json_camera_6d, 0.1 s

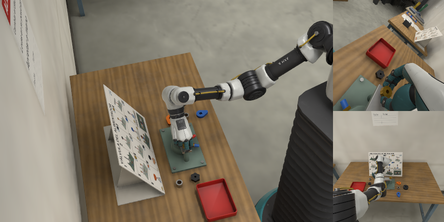R 79 139 1819, 5 67 74, 28 70 -65, 18, tips 15 30 124, 24 63 125, 6 63 125, -10 42 56, -22 42 51. Base. Camera 1562, -5 -67 -74
{"arm": {"position": [0.079, 0.139, 1.819], "rotation": [0.958, -0.242, 0.155, 0.283, 0.702, -0.654], "gripper": 0.018, "thumb": [0.015, 0.030, 0.124], "index": [0.024, 0.063, 0.125], "middle": [0.006, 0.063, 0.125], "ring": [-0.010, 0.042, 0.056], "little": [-0.022, 0.042, 0.051]}, "base": [0.000, 0.000, 0.000]}

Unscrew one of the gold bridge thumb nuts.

{"arm": {"position": [0.081, 0.139, 1.817], "rotation": [0.945, -0.275, 0.178, 0.323, 0.694, -0.644], "gripper": 0.003, "thumb": [0.018, 0.058, 0.113], "index": [0.022, 0.050, 0.121], "middle": [0.006, 0.049, 0.119], "ring": [-0.010, 0.041, 0.057], "little": [-0.022, 0.042, 0.051]}, "base": [0.000, 0.000, 0.000]}
